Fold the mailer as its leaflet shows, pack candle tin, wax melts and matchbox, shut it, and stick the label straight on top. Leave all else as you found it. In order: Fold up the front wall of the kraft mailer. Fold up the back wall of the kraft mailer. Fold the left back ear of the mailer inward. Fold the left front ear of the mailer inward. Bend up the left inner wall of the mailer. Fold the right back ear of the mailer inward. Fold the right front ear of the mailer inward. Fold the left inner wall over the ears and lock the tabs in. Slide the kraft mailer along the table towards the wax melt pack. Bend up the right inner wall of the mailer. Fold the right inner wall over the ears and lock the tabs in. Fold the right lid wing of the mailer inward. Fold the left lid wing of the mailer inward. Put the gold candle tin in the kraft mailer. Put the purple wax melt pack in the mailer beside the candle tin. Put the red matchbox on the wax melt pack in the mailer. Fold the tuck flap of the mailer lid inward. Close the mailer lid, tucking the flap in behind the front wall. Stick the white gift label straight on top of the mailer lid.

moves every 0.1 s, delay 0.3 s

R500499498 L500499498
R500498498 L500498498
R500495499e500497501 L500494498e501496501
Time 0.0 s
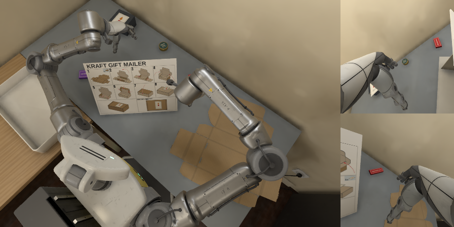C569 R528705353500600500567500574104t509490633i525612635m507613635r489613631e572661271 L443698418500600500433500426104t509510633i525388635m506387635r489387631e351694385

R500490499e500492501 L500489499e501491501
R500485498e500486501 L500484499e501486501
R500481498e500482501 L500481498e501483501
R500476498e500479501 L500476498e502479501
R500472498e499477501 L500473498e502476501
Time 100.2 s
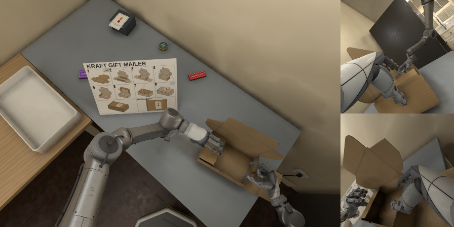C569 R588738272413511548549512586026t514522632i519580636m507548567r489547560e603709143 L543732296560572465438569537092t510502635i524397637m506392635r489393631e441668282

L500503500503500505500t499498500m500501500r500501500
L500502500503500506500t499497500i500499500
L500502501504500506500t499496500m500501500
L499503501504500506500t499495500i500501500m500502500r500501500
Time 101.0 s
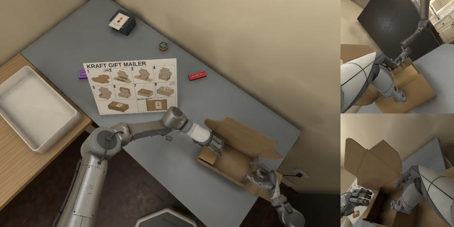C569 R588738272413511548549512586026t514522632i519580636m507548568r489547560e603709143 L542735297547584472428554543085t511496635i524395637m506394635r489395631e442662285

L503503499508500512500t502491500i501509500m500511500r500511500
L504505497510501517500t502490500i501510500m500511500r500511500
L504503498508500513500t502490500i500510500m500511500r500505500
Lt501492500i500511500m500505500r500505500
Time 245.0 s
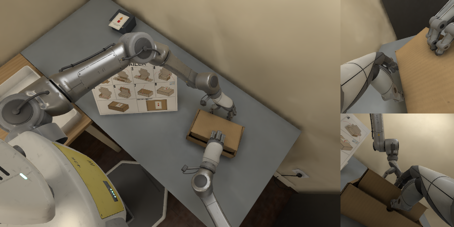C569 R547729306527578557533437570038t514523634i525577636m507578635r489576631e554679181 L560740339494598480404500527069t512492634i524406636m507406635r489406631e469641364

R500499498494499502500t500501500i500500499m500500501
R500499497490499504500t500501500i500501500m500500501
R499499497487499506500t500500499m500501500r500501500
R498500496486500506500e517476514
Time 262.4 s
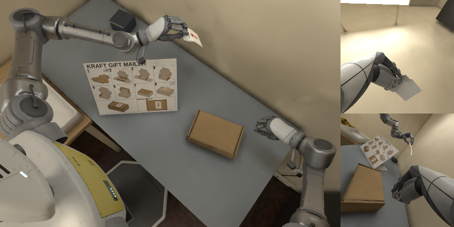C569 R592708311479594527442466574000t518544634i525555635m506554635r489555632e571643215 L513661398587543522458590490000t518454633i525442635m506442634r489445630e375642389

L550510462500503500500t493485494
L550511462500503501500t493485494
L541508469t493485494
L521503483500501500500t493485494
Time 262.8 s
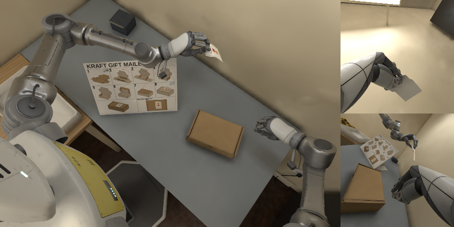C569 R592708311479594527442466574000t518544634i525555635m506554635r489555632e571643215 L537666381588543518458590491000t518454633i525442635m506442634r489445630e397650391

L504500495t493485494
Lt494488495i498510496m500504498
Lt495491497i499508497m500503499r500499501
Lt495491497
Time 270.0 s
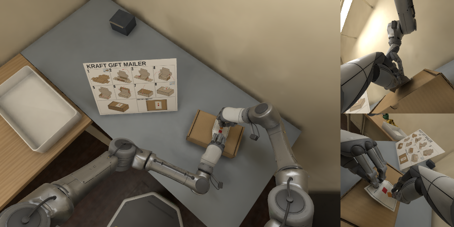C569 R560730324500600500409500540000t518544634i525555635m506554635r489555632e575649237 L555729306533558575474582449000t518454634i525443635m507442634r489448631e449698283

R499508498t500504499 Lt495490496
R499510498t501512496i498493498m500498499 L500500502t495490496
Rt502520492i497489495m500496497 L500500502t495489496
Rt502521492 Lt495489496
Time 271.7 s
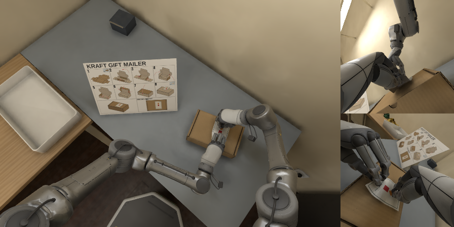C569 R560734324499600500408500540000t518546634i525554635m507552634r489555632e571654239 L555730307533558575474582449000t518454634i525443635m507442635r489447631e449698283

Rt502519492 Lt500501500i500499500
Rt502519492 Lt500501500i500499500m500499500r500498500
Rt502519492 Lt500503500i500498500m500498500r500497500
Rt502519492 Lt499508500i500495500m500494500r500493500
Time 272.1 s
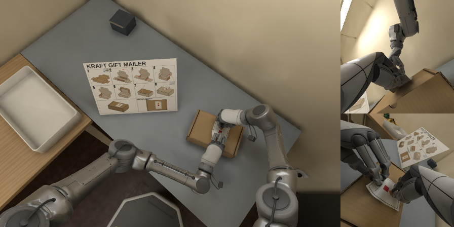C569 R560734324500600500408500540000t518546634i525554635m507552634r489555632e571654239 L555730307533558575474582449000t518455634i526441635m508441635r489447631e449698283

Rt502519492 Lt498513500i500492500m500491500r500489500
Rt502519492 Lt497518500i500490500m500489500r500486500
Rt502519492 Lt497516500i499492500m500493500r500488500
Rt502519492 Lt498512500
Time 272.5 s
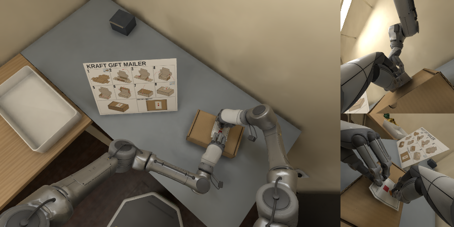C569 R560734324499600500408500540000t518546633i525554635m507552634r489555632e571654239 L555730307533557575474582449001t517456634i526440635m507439635r489445631e449698283

Rt502519492 Lt499507500
Rt502519492 L499499500t499507500i500496500m499497501r500496500
Rt502519492 L499497500t498510499i500493500m499493500r500493500
Rt502519492 L499496500
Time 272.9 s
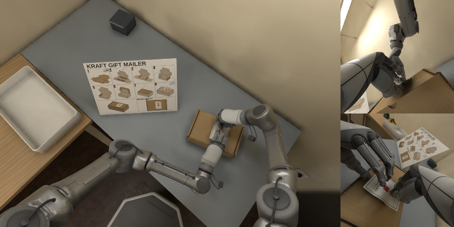C569 R560734324499600500408499540000t518546633i524554635m507552634r489555632e571654239 L555730307533557575474582449030t514475633i525429635m507428635r489429631e449698283

Rt502519492 L498496499t499507500
Rt502519492 L497496497t499504500
Rt502519492 L496497495t500502501
Rt502519492 L495498493t500501501
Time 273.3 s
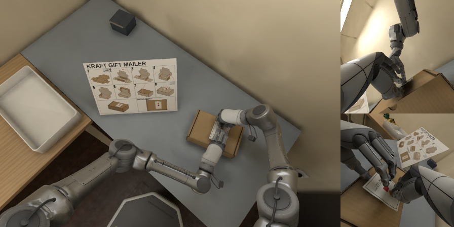C569 R560734324499600500408499540000t518546633i524554635m507552634r489555632e571654239 L555729307533557575474582449040t514480633i525423635m506423635r489423631e449698283

Rt502519492 L495499492t500499501
R499510498t502519492 L496500493t501495500
Rt502519492 L497500493t501494500
Rt502519492 L496500491
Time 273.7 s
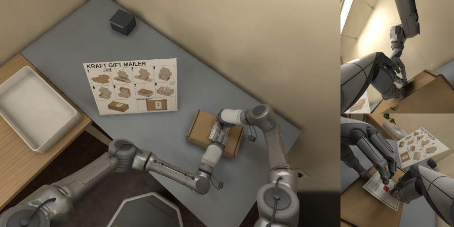C569 R560734324499600500408499540000t518546633i525554635m507552634r489555632e571654239 L554728306533557575474582449046t513484634i525421635m506421635r489421631e449698283

Rt502519492 L495500490e500501499
Rt502519492 L494500487
Rt502519492 L493499486
Rt502519492 L493499485
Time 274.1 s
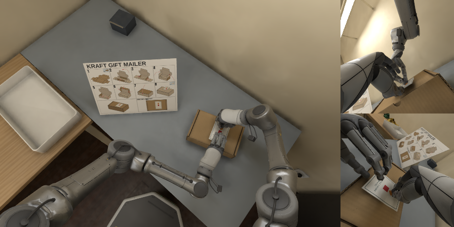C569 R560734324499600500408500540000t518546633i524554635m507552634r489555632e571654239 L553728302533558575474582449040t514478634i525421635m506421635r489421631e448699282

Rt502519492 L492498485
Rt502519492 L492497484
Rt502519492 L492496485
Rt502519492 L495497489
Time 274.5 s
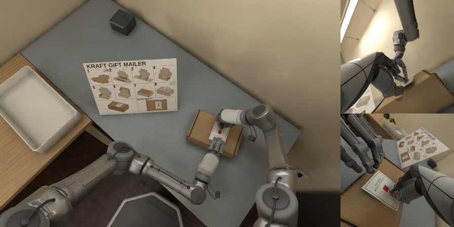C569 R560734324499600500408500540000t518546633i524554635m507552634r489555632e571654239 L550727297534557575474582449040t514477634i525421635m506421635r489421631e447701281

Rt502519492
Rt502519492
Rt502519492
Rt502519492 L499500501t500501500i500499500m500499500r500499500e502497503
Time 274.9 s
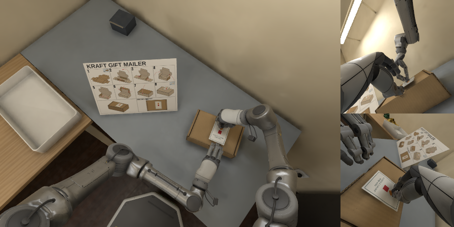C569 R560734324500600500408500540000t518546633i524554635m507552634r489555632e571654239 L548726290533557575474582449040t514477634i525421635m506421635r489421631e445702280

R499505498t502519492 L482494503498503501500t499505500i500495500m500496500r500495500e484495516
R499498498t502519492 L460486507495507502500m500495500e458491533
R498493497t501513495i498493497m500500499r500503500 L444480509493510503500
R497489495t499498499i500506501m500508501r500508500 L439477509493511503500
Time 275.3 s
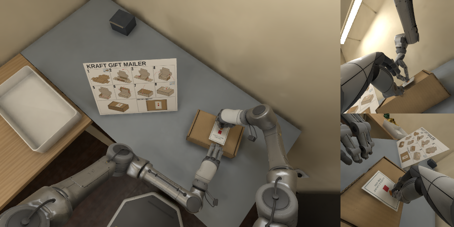C569 R560734324500600500408500540000t518546633i524554635m507552634r489555632e571654239 L547726290534558574474582449041t514478634i525421635m506420635r489420631e446702280

R497488491t497484501i501515500m500519503r500512500 L439477507493511503500
R496491490t497481501i501517500m500515501r500515500 L441478506493511503500e435466534
R496496490m500513500r500512500 L457484504495508503500
R496500490i500506500 L480493503
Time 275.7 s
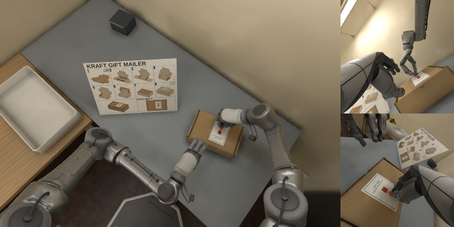C569 R560732323500600500408500540000t518546633i524558636m507557634r489560631e575651237 L526719293541566563463575446049t513482634i525416635m506416635r489416631e424697294

R496503490
R497504491 L501500499500500500500
R497506493
R498509496
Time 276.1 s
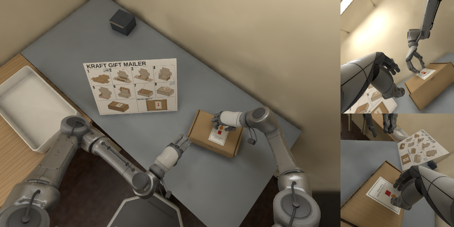C569 R558731320500600500408500540029t515528634i525573636m507574635r489574631e579647234 L512714295544571555456571445049t513482634i525416635m506416635r489416631e405687303

R499510498
R499511499
R499509499
Rm499500501
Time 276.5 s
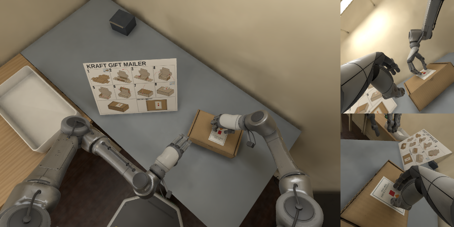C569 R558734318500600500408500540030t515528634i525574636m507574635r489574631e581648233 L512714295544571555456571445049t513482634i525416635m506416635r489416631e405687303

R500503498
R500495498i499501500
R496492490
R491492479
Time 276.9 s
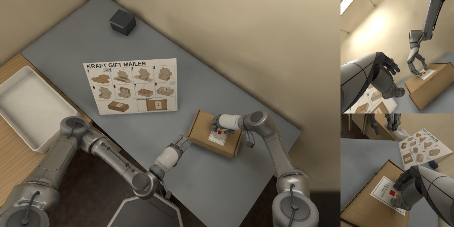C569 R558734318500600500408500540030t515527634i525573635m507573635r489574631e579650233 L512714294544571555456571445049t513482634i525416635m506416635r489416631e405687303

R491497478
R495504488i501500500
R498510497
R499512501
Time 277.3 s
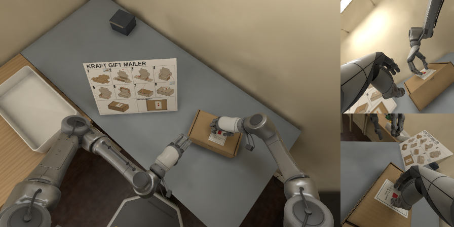C569 R556733314500600500408500540030t515528634i524574635m506574636r489574631e584646230 L512714295544571555456571445049t513482634i525416635m506416635r489416631e405687303

R500508500
Rm501501500
R500502499
R500494498
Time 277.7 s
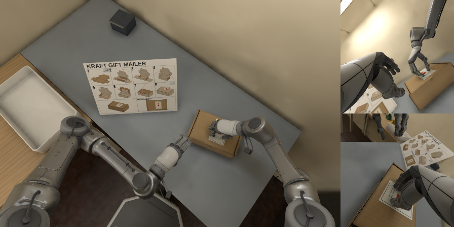C569 R555734312500600500408500540030t515527634i525574635m506573635r489574631e585647228 L512714294544571555456571445049t513482634i525416635m506416635r489416631e405687303

R497491491t500501500i499499500
R492491481t500499500i499500500e512486489
R491498480t500500501
R495505489
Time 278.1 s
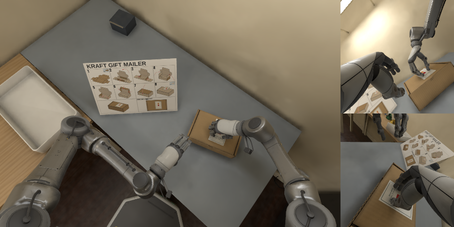C569 R555734312500600500408500540030t515528634i525574635m507573635r489574631e585646228 L512714295544571555456571445049t513482634i525416635m506416635r489416631e405687303

R498510497i501500500m499500500
R500511501t500500499
R500508500
hold
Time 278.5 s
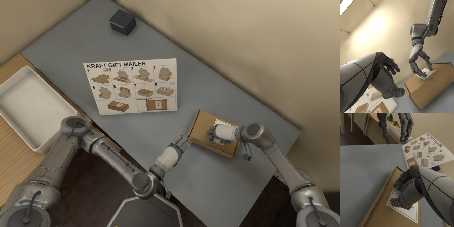C569 R553734306500600500408500540030t515528635i524574635m507574635r489574631e589642225 L512714294544571555456571445049t513482634i525416635m506416635r489416631e405687303

R500498499
R500484499500500500500t500498500i500503500m501503501r500502500
R504471498501502501500t499494500i500507500m501507501r500506500
R510463494502503502500t499491500i500509500m500509500r500509500
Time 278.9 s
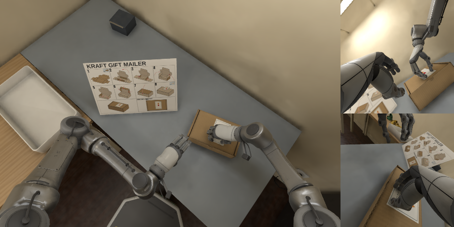C569 R553735306500600500409500540030t515527634i525573635m506573634r489574631e588644225 L512714294544571555456571445049t513482634i525416635m506416635r489416631e405687303

R524465486503507505500i500507500m500507500
R539469480504511507500r500504500
R550473476506514509500
R553474475506515510500
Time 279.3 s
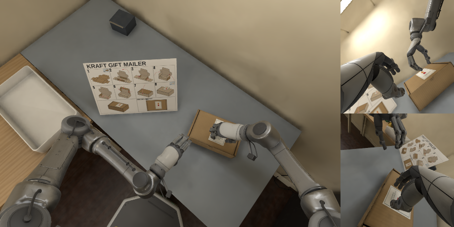C569 R556724305498600502410498543044t514521634i525581635m507581635r489582632e592637222 L512714295544571555456571445049t513482634i525416635m506416635r489416631e405687303

R553474475506515510500
R551474476506514509500
R536481482505510506500
R516491491502505503500
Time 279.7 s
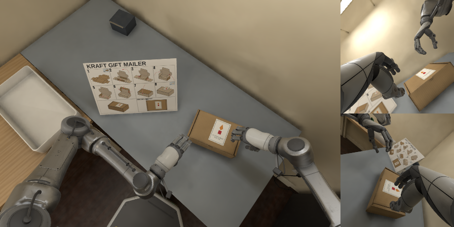C569 R573714298489599510419485557049t513518634i525583635m507583635r489584631e603634202 L512714295544571555456571445049t513482634i525416635m506416635r489416631e405687303

hold
hold
hold
hold
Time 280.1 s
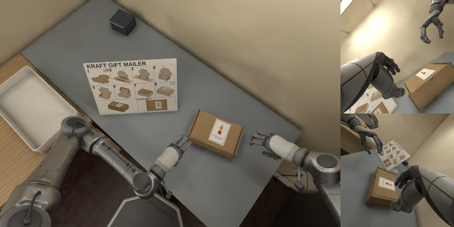C569 R588706291481597518430474567049t513518634i525583635m507583635r489584631e607634188 L512714294544571555456571445049t513482634i525416635m506416635r489416631e405687303

hold
R499499499
hold
L498499499
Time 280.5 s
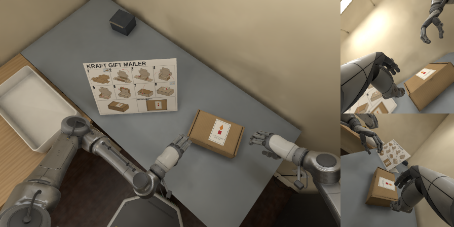C569 R588706291482597518430474567049t513518634i525583635m507583635r489584631e607634188 L512714295544571555456571445049t513482634i525416635m506416635r489416631e405687303

hold
hold
hold
hold
hold
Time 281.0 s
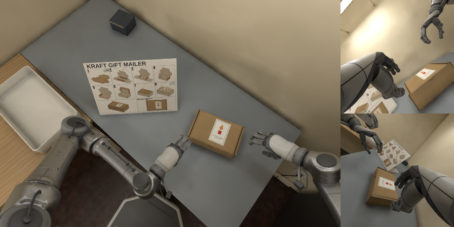C569 R588706291482597518430474567049t513518634i525583635m507583635r489584631e607634188 L512714294544571555456571445049t513482634i525416635m506416635r489416631e405687303

hold
hold
hold
hold
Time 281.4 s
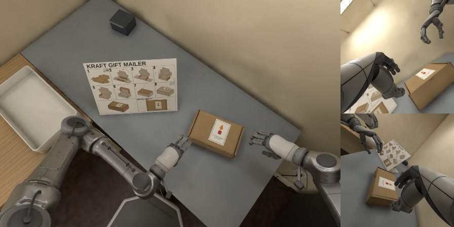C569 R588706291482597518430474567049t513518634i525583635m507583635r489584631e607634188 L512714294544571555456571445049t513482634i525416635m506416635r489416631e405687303

hold
hold
hold
hold
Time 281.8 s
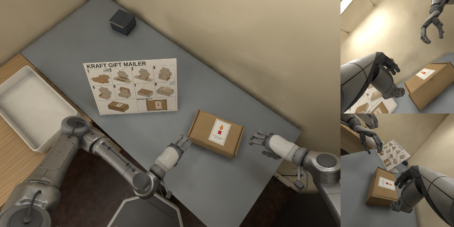C569 R588706291482597518430474567049t513518634i525583635m507583635r489584631e607634188 L512714294544571555456571445049t513482634i525416635m506416635r489416631e405687303

done
